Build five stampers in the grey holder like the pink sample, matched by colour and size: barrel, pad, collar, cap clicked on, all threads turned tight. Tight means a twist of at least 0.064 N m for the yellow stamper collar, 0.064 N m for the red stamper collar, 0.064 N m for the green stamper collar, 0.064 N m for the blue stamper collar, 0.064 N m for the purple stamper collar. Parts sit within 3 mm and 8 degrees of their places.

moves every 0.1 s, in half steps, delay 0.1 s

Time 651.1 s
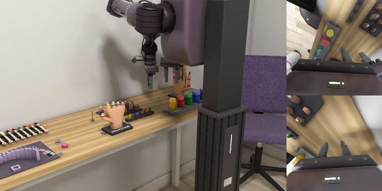C519 R511631677500600500491500600041e578532685 L537613643500600500411500546045e474516618

hold
hold
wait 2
L502500497
hold
hold
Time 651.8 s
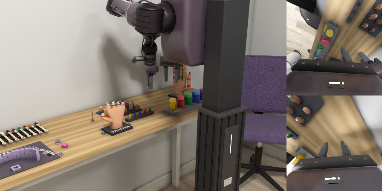C519 R511631677500600500491500600041e578532685 L537613643500600500411500546045e474516618

hold
hold
hold
hold
hold
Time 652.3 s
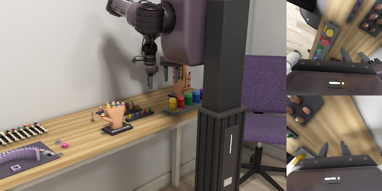C519 R511631677500600500491500600041e578532685 L537613643500600500411500546045e474516618

hold
hold
hold
hold
hold
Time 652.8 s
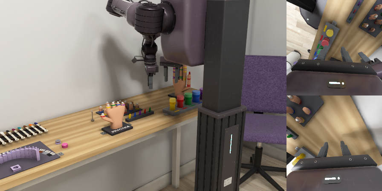C519 R511631677500600500491500600041e578532685 L537613643500600500411500546045e474516618

done
